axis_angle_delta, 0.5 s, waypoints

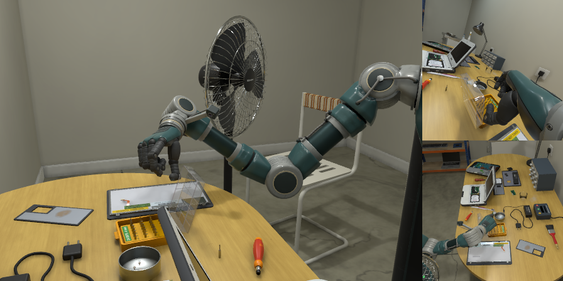R 495 -535 101, 48 34 -81, 86 0 51, 24, tips 16 20 106, 16 74 108, 7 43 75, -10 40 66, -21 39 59. Camera 1108 -102 413, -85 -45 -29, -47 88 0

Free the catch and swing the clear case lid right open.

position: -2.3 2.0 -0.4; rotation: -0.75 0.64 -0.16 3.2; gripper: 2.5; thumb: 0.0 0.0 0.0; index: 0.1 0.1 0.0; ring: 0.0 0.0 0.0; little: 0.0 0.0 0.0
